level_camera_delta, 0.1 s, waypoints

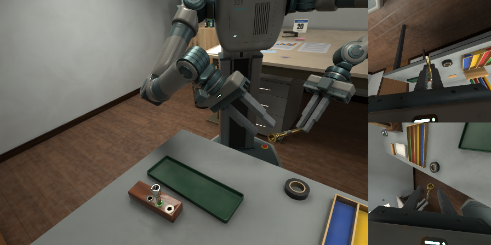R 186 357 508, 69 69 -22, -54 69 48, 52. L 348 423 583, -57 73 -38, 54 -2 -84, 12. Camera 523, -5 54 84, 100 9 0

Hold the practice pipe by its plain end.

R501500499498500500500 L499500499500499500488
